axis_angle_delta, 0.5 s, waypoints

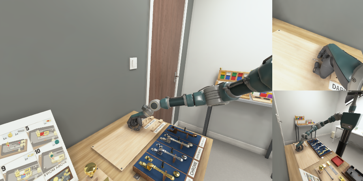R 641 -281 -3, 5 41 -91, 99 -12 0, 7, tips 17 32 107, 18 63 108, 7 44 74, -10 40 66, -21 39 60. Base. Camera 302 313 484, 45 -84 -30, -88 -48 1

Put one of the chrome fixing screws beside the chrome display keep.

position: 0.0 0.0 -0.1; rotation: -0.73 -0.64 0.22 0.1; gripper: 0.0; thumb: 0.0 0.5 0.0; index: 0.1 -0.5 0.0; middle: 0.0 0.0 0.0; ring: 0.0 0.0 0.0; little: 0.0 0.0 0.0
